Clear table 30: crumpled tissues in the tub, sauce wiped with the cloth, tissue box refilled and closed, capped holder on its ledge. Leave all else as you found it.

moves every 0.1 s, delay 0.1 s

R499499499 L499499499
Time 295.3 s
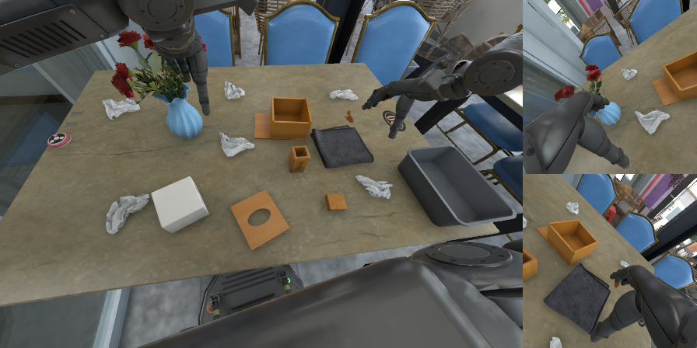C559 R585583343500600500474500597096t515488623i521606624m504606625r487607622l472604602e625514252 L470562337500600500526500404096t515512623i521394624m504394625r487393622l472396602e405528281

R499499498
R500499496
R501500493500499500500e503505494
R502501490500498499500e506510491
R502503486500497499500e508514488
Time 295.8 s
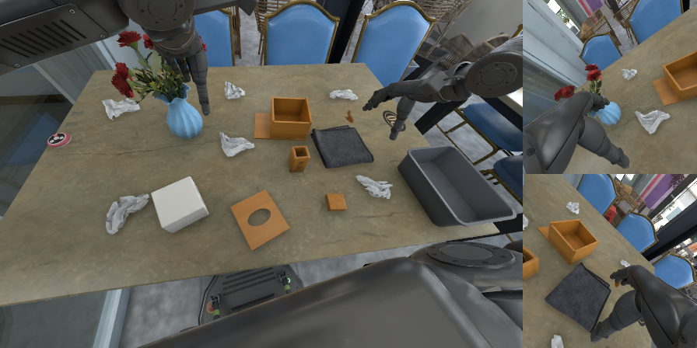C559 R585583342500600500473500596096t515488623i521606624m504606625r487607622l472604602e626514251 L470562337500600500526500404096t515512623i521394624m504394625r487393622l472396602e405528281

R501504483500496500500e509516485
R499505481500494500500e509519484
R497506480499493500500e509522485
R494507480499492500500e509524487
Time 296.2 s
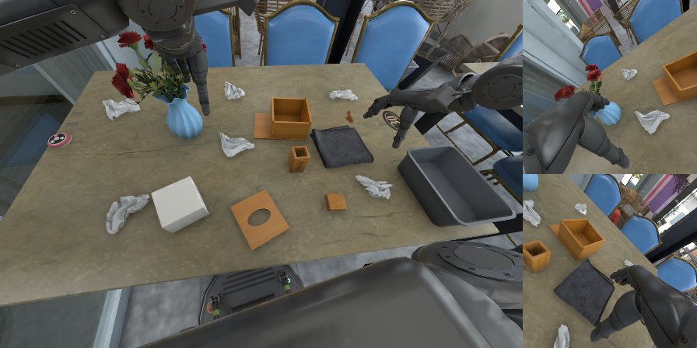C559 R586585336500600500467500595096t515488623i521606624m504606625r487607622l472604602e629520245 L470562337500600500526500404096t515512623i521394624m504394625r487393622l472396602e405528281

R491507482500492500500e508525489
R489507483500492500500e507524491
R488507485500492500500e506523494
R488505488500492500500e505519496
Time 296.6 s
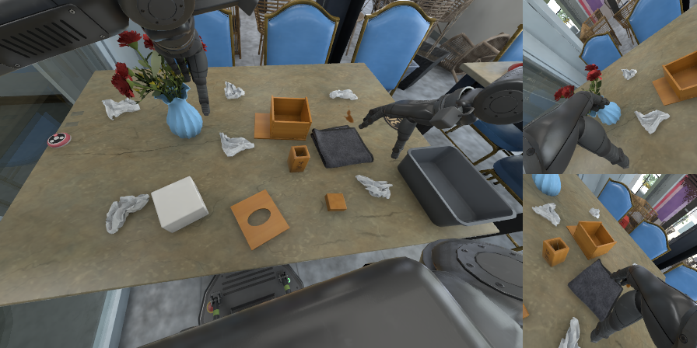C559 R582589329500600500458500591096t515488623i521606624m504606625r487607622l472604602e632529241 L470562337500600500526500404096t515512623i521394624m504394625r487393622l472396602e405528281

R490503490500493500500e503515498
R492502493500495500500e502511499
R495501496500497500500e501506500
Re501503500
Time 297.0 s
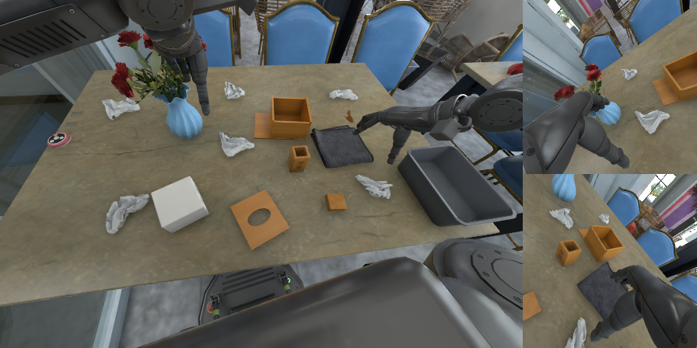C559 R579590326500600500450500587096t515488623i521606624m504606625r487607622l472604602e633536240 L470561337500600500526500404096t515512623i521394624m504394625r487393622l472396602e405528281

hold
R499498499
hold
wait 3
R499498498
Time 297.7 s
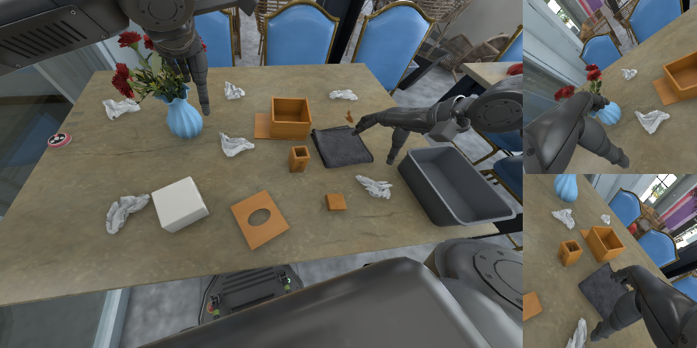C559 R579590326500600500450500586096t515488623i521606624m504606625r487607622l472604602e633537240 L470562337500600500526500404096t515512623i521394624m504394625r487393622l472396602e405528281

hold
hold
hold
L497494488500497500500t500497501i500503501m500504500r500504500l500503502
L495489475500494500500t500491501i500509501m500509500r500510500l500507504
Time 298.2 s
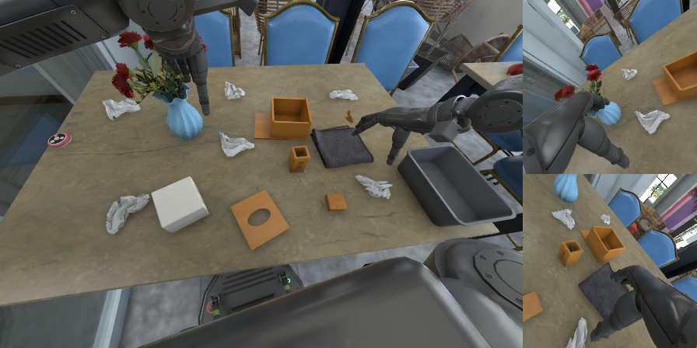C559 R579590325500600500450500586096t515488623i521606624m504606625r487607622l472604602e633536240 L470562337500600500526500404096t515512623i521394624m504394625r487393622l472396602e405528281

R499498499e500501500 L490484460501490500500t500488501i500511501m500512500r500512500l500509504e490480486
L486484451500488500500t500488500i500512500m500512500r500512500l501509504e486466476
L479489446500485500500t500497500i500501500m500501500r500505500l500504502e485457467
L473496445499482500500t500484501i500508501m500505500r500505500l500504502e484455460
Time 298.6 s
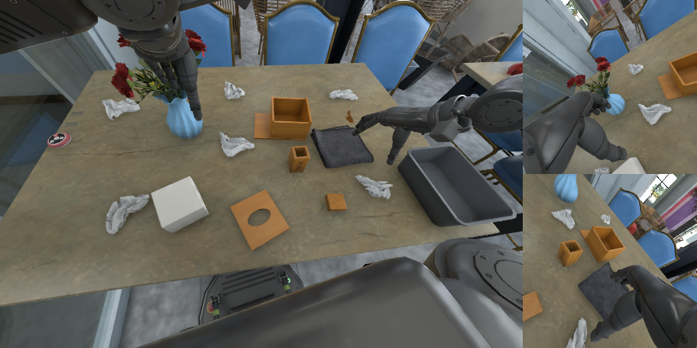C559 R579590325500600500450500586096t515488623i521606624m504606625r487607622l472604602e633537239 L467557324500600501537501407079t515500624i521407626m504406625r488406622l472405607e401522276

L465509450499480500500t500496500i500504500m500504500e481465459
L460519457499480500500t500488500i500506500m500504500e480476461
L457531467499482500500t500504499i500497499e477493469
L456537476499483500500i500499500m500501500
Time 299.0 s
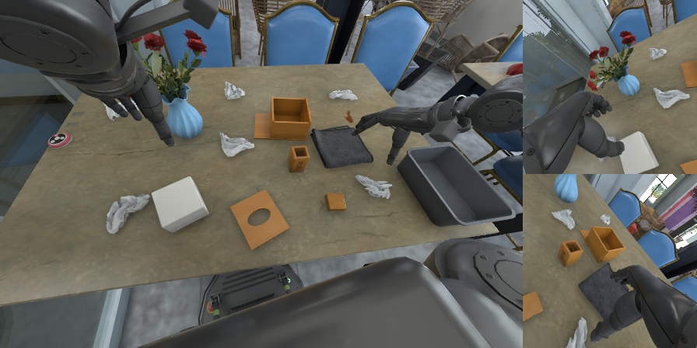C559 R579590326500600500450500586096t515488623i521606624m504606625r487607622l472604602e633537240 L455559306500600501558501419064t515491625i521413626m504410625r488411622l472409609e394508262

L456542485499484500500
L457545490499485500500i500501500
L458546492500486500500
L458546493500487500500
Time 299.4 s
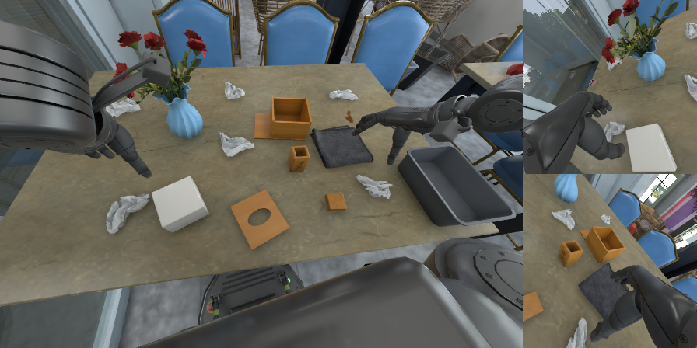C559 R579590326500600500450500586096t515488623i521606624m504606625r487607622l472604602e633537240 L439575299500600500574500433068t515494624i521411626m504411625r488411622l472409609e384514255

L457546493500487500500e478529484
L458546494500487500500e481528484
L460544493500487501500e483527485
L462541494500488501500e485527486
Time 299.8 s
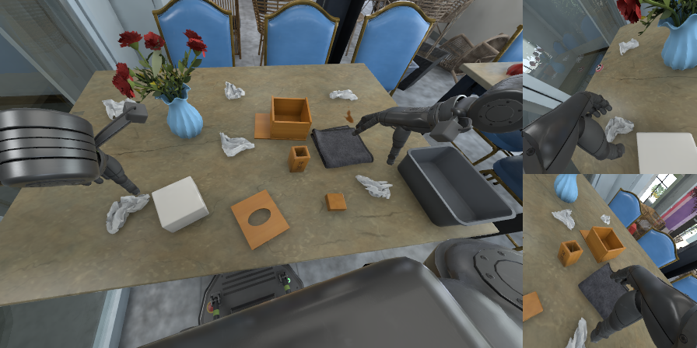C559 R579590326500600500450500586096t515488623i521606624m504606625r487607622l472604602e633537240 L423592297501600500585499447068t515494624i521412626m504411625r488411622l472409609e376526249

L469534495500490501500
L476526496500492500500
L487514498
hold
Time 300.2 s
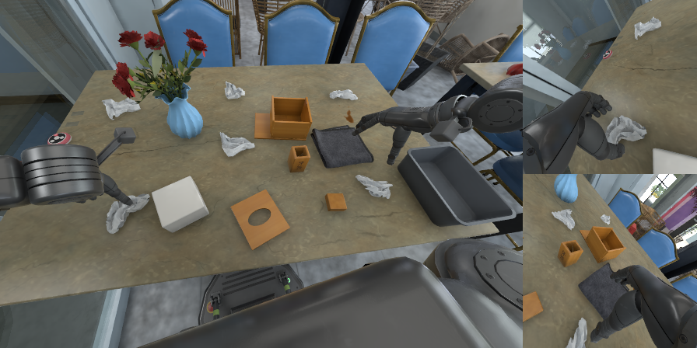C559 R579590326500600500450500586096t515488623i521606624m504606625r487607622l472604602e634537240 L411606295500600500591500459068t515494624i521412626m504411625r488411622l472409609e371535244

hold
hold
hold
L499499500
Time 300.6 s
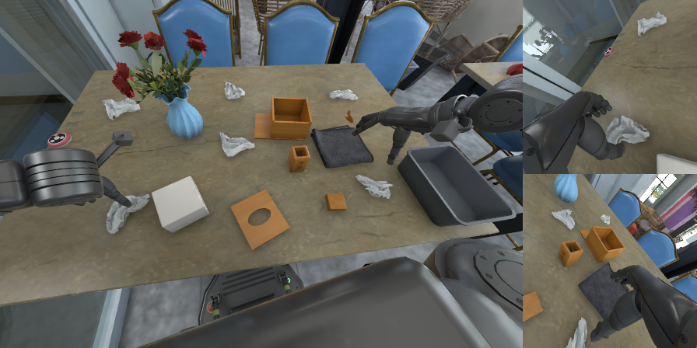C559 R579590326500600500450500586096t515488623i521606624m504606625r487607622l472604602e633537240 L410608295500600500592500460068t515494624i521412626m504411625r488411622l472409609e370536243

hold
L499499500
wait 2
L498509500t500494500i500504500m500505500r500505500l500505501
L497519499
L496529499500499500500i500504500m500505500r500505500l500505500
L496533499t500495500i500505500m500505500r500505500l500504500
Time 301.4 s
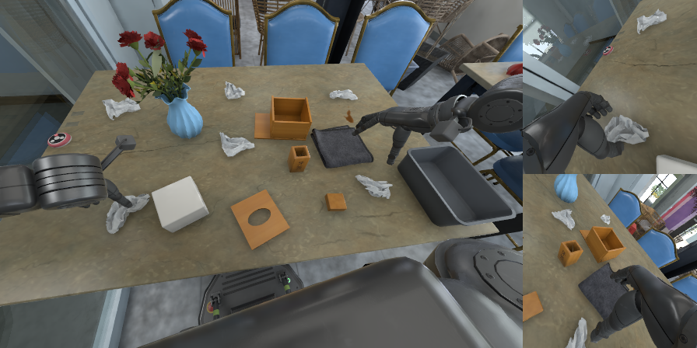C559 R579590326500600500450500586096t515488623i521606624m504606625r487607622l472604602e633537240 L409612295500600500592500460059t515490624i521415626m504416625r488415622l472414610e370537244

L498531500t500496500m500505500r500505500
L499524499t500496500i500505500m500505500r500505500l500504500
L500513500t500496500i500505500m500505500r500505500
Lt500496500i500505500m500505500r500505500l500503500
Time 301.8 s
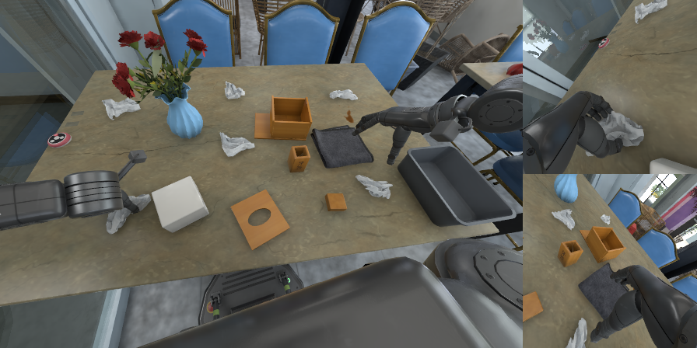C559 R579590326500600500450500586096t515488623i521606624m504606625r487607622l472604602e633537240 L408623295500600500592500461049t515485624i521420626m504421625r488421622l472419610e370543246

Lt500496500i500505500m500505500r500505500l500504500
Lt500496500i500505500m500505500r500505500
Lt500496500i500505500m500505500r500505500l500504500
Lt500496500i500506500m500505500r500505500l500504500
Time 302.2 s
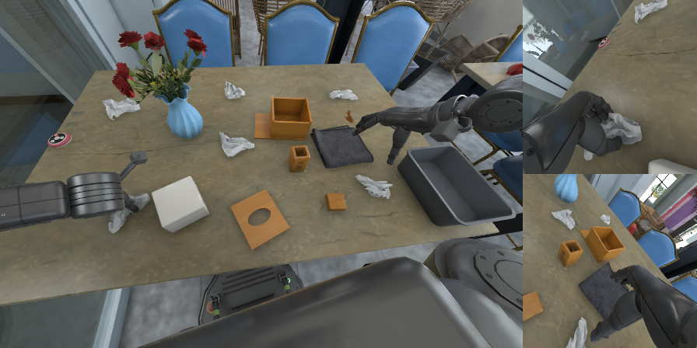C559 R579590326500600500450500586096t515488623i521606624m504606625r487607622l472604602e633537240 L408623295500600500592500461040t515481624i521424626m504428625r488427622l472423610e370544247

Lt500496500i500506500m500505500r500505500l500504500
Lt500496500i500507499m500505500r500505500l500504500
Lt500496500i500507499m500505500r500505500l500505500
Lt500496500i500507499m500505500r500505500l500505500
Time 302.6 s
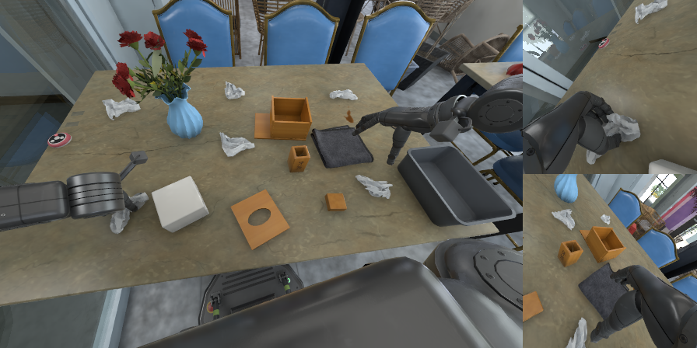C559 R579590326500600500450500586096t515488623i521606624m504606625r487607622l472604602e633537240 L408623295500600501592500461030t515477624i521429625m504434625r488433622l472428610e371544247

Lt500496500i500504500m500505500r500505500l500506500
Lt500496500i500504500m500505500r500505500l500506500
Lt500495500i500504500m500505500r500505500l501506500
Lt500494500i500504500m500505500r500505500l501506500
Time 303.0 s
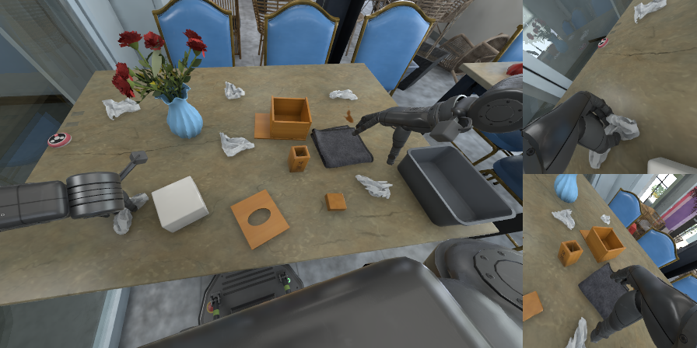C559 R579590326500600500450500586096t515488623i521606624m504606625r487607622l472604602e633537240 L409623295500600500592500461022t515475625i521435625m504440625r488440622l472436610e370544247

Lt500494500i500504500m500505500r500505500l500506500
Lt500493499i500504500m500505500r500505500l500506500
Lt500493499i500504500m500505500r500505500l500506500
Lt500493499i500504500m500505500r500505500l500506500
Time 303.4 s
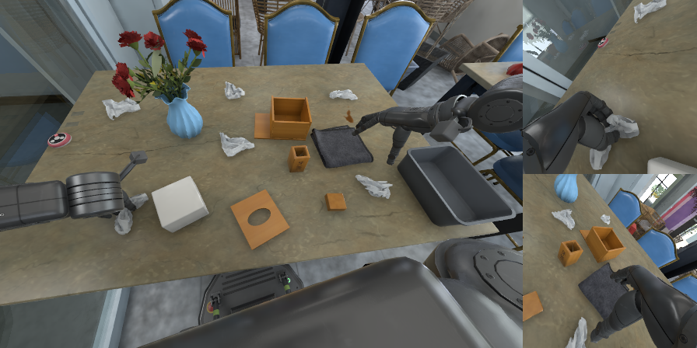C559 R579590326500600500450500586096t515488623i521606624m504606625r487607622l472604602e633537240 L409623295500600500592500461011t515469625i521440625m504446625r488446622l472443610e370544247

Lt500495500i500504500m500505500r500505500l500506499
Lt500495500i500505500m500505500r500505500l500505499
Lt500496500i500505500
Lt500494500i500505500
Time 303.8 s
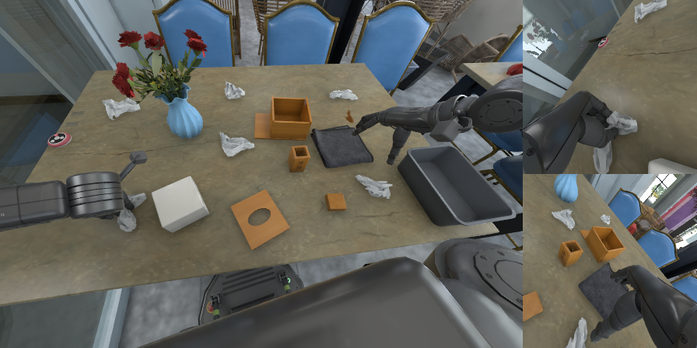C559 R579590326500600500450500586096t515488623i521606624m504606625r487607622l472604602e633537240 L409623295500600500592500461001t515464625i521445625m504452625r488452622l472450609e370544247

Lt500494500i500505500
Lt500493500i500506499
R495499501500501500500t500504501i500496501m500496500r500496500l500497502 L498498499t500492498i500504499m500502499
R484498504500502500500t500510501i500490501m500490500r500490500l500493504 L498489499t502478492i499511496m500506497
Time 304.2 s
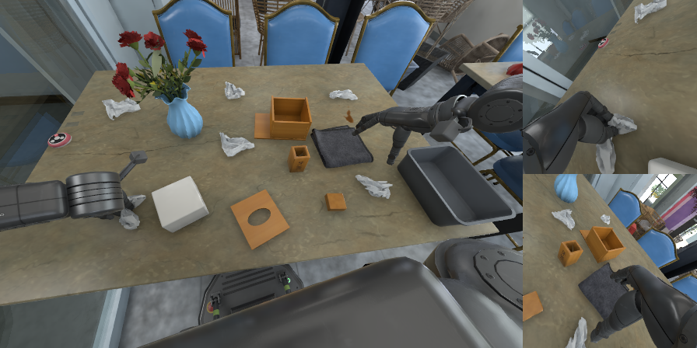C559 R579590326500600500450500586096t515488623i521606624m504606625r487607622l472604602e633537240 L409623295500600500592500461000t515463626i521449626m504452626r488453622l472451609e370544247

R469498508500503500500t500511501i500488501m500488500r500488500l500491504 L499476500t504465483i498518492m501510494
R456497512500505500500t500512500i500488500m500488500r500488500l501491504 L500463500t505460478i498522489m502512493
R447497514500506500500t500504500i500499500m500499500r500494500l501495502 L500461500e500480491
R441497515500507500500t500515501i500493501m500496500r500495500l500496502 L499465500
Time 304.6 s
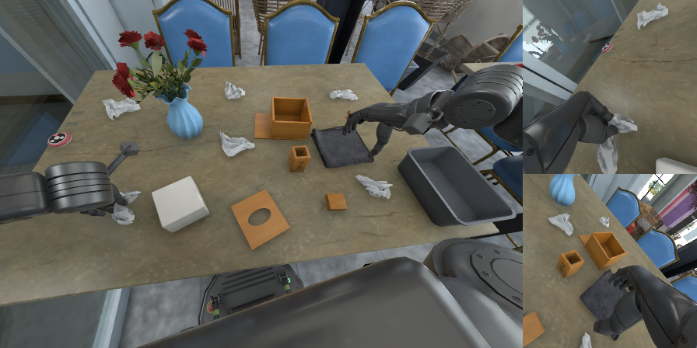C559 R567589329500600500454500589075t515502624i521591626m504592625r488592622l472594607e634540249 L409613295500600500592500461000t515461625i521448626m503453625r488453622l472451609e370541244

R439499516501507500500t500503500i500497500m500496500 L499474500t505462479m503510494
R439501516501507500500t500510500i500496500m500497500l500498501 L499486500i498523489
R438502516501507500500t500496499i500503499m500499500
R438504516500507500500i500501500m500499500e448535572
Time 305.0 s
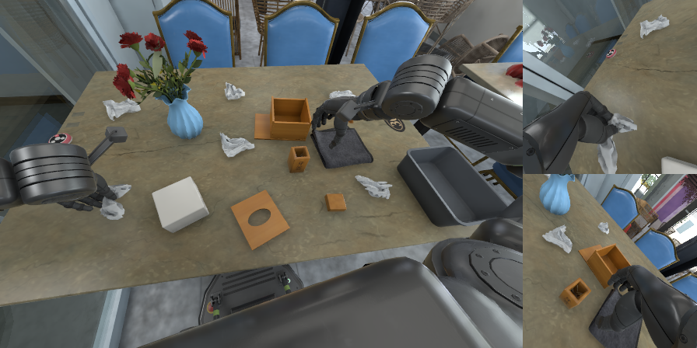C559 R544590336500600500462500593064t515510625i521588626m504590625r488589622l472591609e627555278 L408605295500600500592500461000t516461625i521448626m503453625r488453622l472451609e369536241

R439508515500507500500e443528563 L500500499
R439510515500507500500t500498500i500499500e440522555 L500500499500501500500
R440512514500507500500
R441514514501507500500
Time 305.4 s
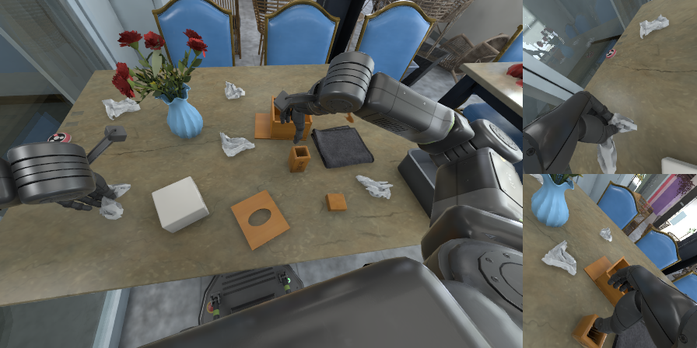C559 R522593342500600500471500596068t515505624i521589626m504589625r488589622l472591609e607566302 L409605295500600500592500460000t516461625i522448626m503453625r488453622l472451609e370536241

R441516514501507500500
R442518514501507500500
R444519514500507500500
R447520513500506500500
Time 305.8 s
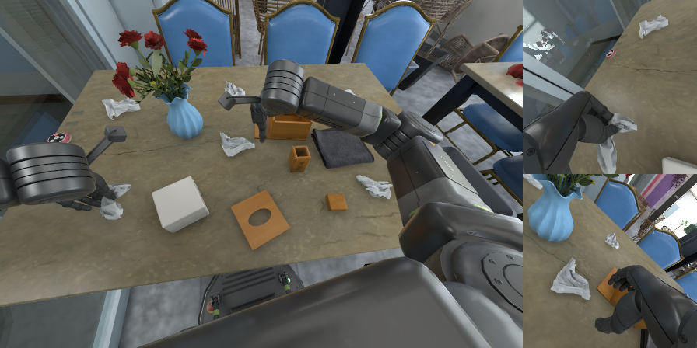C559 R500599348500600500481500598068t515505624i521588626m504589625r488589622l472591609e583573315 L409605295500600500592500460000t516461625i522448626m503453625r488453622l472451609e370536241

R453518512501506500500e452506509
R462515509501504501500
R474509507501503501500
R487504503
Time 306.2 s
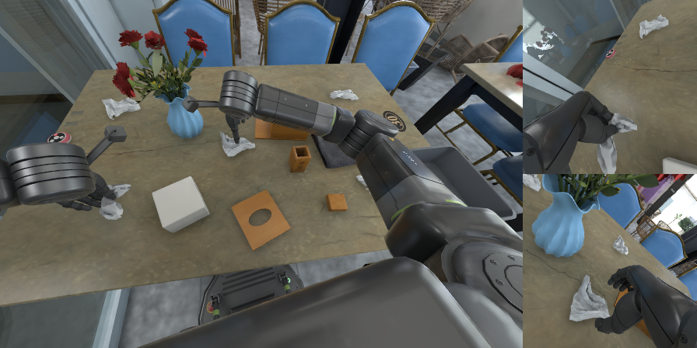C559 R483606352500600500487500599068t515505624i521588626m504589625r488589622l472591609e564576320 L409605295500600500592500460000t516461625i522448626m503453625r488453622l472451609e370536241

hold
hold
hold
hold
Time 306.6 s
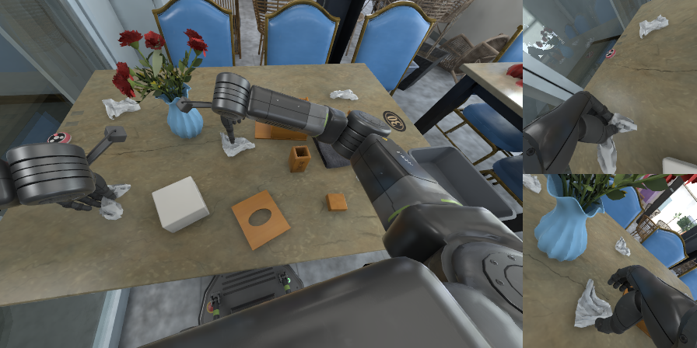C559 R480607353500600500488500599068t515505624i521588626m504589625r488589622l472591609e560576320 L409605295500600500592500460000t516461625i522448626m503453625r488453622l472451609e370536241

hold
R503499500 L502498499
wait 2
L501499499
hold
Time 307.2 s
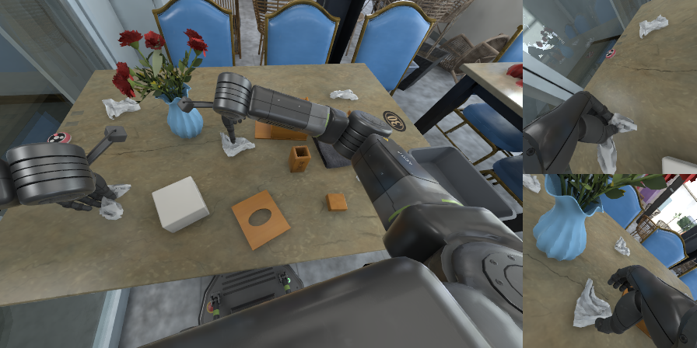C559 R481607353500600500488500599068t515505624i521588626m504589625r488589622l472591609e561576320 L409605294500600500592500460000t516461625i522448626m503453625r488453622l472451609e370536241

hold
R501509497t500505500i500496500m500496500r500496500l500496500
R502520496m500495500r500495500l500495500
R502530495t500505500i500496500m500495500r500495500l500495500
R502532496t500505500i500495500m500495500r500495500l500495500
R501530497t500504500m500495500r500495500l500494500
